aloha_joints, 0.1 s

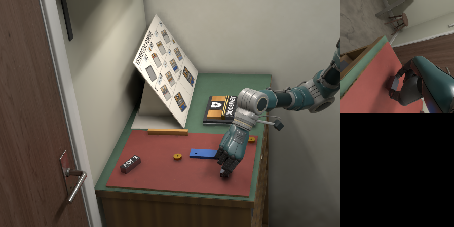R joints 17 29 -32 118 41 -69 -47, 479 -32 31, 46 -7 -89, 14 99 -1, 16, tips 15 24 124, 15 66 125, 7 43 70, -9 40 62, -21 39 56. Torso joints 737. Base. Camera 476 1349 1096, 9 -85 -52, -99 -6 -9
[0.291, 0.513, -0.565, 2.064, 0.715, -1.196, -0.827, 0.16, 0.015, 0.024, 0.124, 0.015, 0.066, 0.125, 0.007, 0.043, 0.070, -0.009, 0.040, 0.062, -0.021, 0.039, 0.056, 0.737, 0.000, 0.000, 0.000]

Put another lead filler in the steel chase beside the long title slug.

[0.318, 0.518, -0.557, 2.089, 0.734, -1.236, -0.805, 0.01, 0.020, 0.065, 0.106, 0.023, 0.026, 0.104, 0.007, 0.043, 0.067, -0.010, 0.040, 0.060, -0.021, 0.040, 0.054, 0.737, 0.000, 0.000, 0.000]
